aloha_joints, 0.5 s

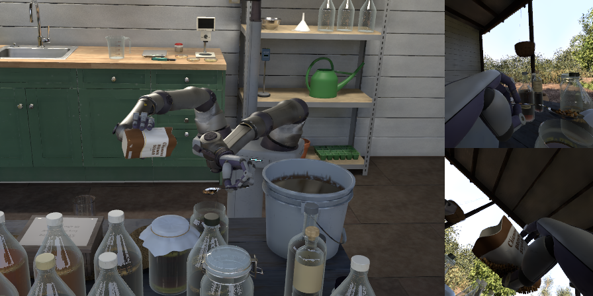R joints 3 71 34 131 52 -158, 852 -83 318, 92 38 -11, 4 17 98, 78, tips 18 1 137, 27 97 139, 6 93 138, -16 96 134. L joints -11 82 32 -110 64 141, 861 222 205, 73 29 -61, -14 -81 -56, 0, tips 18 -41 112, 24 -58 113, 5 -37 101, -11 -28 77. Camera 2185 616 856, -89 -30 -35, -33 94 3
[-0.191, 1.428, 0.556, -1.918, 1.120, 2.455, 0.00, 0.018, -0.041, 0.112, 0.024, -0.058, 0.113, 0.005, -0.037, 0.101, -0.011, -0.028, 0.077, 0.046, 1.241, 0.596, 2.291, 0.905, -2.753, 0.74, 0.018, 0.001, 0.137, 0.027, 0.097, 0.139, 0.006, 0.093, 0.138, -0.016, 0.096, 0.134]

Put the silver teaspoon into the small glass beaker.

[-0.173, 1.402, 0.613, -2.057, 1.112, 2.336, 0.00, 0.018, -0.041, 0.111, 0.024, -0.057, 0.113, 0.005, -0.038, 0.104, -0.011, -0.028, 0.078, 0.046, 1.240, 0.596, 2.291, 0.905, -2.753, 0.59, 0.018, 0.018, 0.137, 0.027, 0.094, 0.139, 0.005, 0.085, 0.137, -0.016, 0.095, 0.134]
